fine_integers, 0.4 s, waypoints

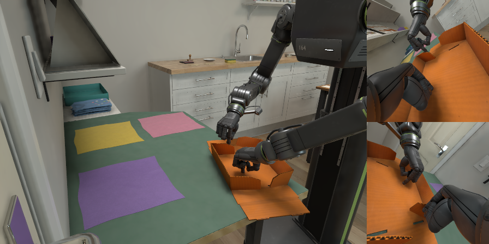R 420 -13 49, 19 17 -97, 73 63 26, 0, tips 18 37 67, 14 41 105, 5 36 63, -8 34 55, -19 32 50. L 422 110 13, 8 -20 -98, -38 90 -21, 0, tips 18 -37 67, 14 -41 104, 5 -36 62, -8 -33 56, -19 -33 51. Base. Camera 768 672 435, -24 -90 -37, -97 26 -1
42028,-1279,4926,12567,27408,3578,0,1757,3712,6732,1424,4131,10492,499,3648,6262,-829,3376,5535,-1853,3245,5044,42232,11032,1331,-6054,30228,-3273,0,1782,-3718,6737,1439,-4072,10444,493,-3624,6245,-830,-3333,5551,-1859,-3256,5062,0,0,0

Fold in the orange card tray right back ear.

43770,1488,4701,12562,27414,3589,0,1797,3746,6750,1326,4517,10588,505,3706,6209,-842,3376,5513,-1886,3223,5126,42303,11104,758,-6063,30227,-3201,0,1779,-3729,6742,1334,-4502,10549,492,-3625,6238,-828,-3334,5542,-1909,-3271,5080,-6,7,0
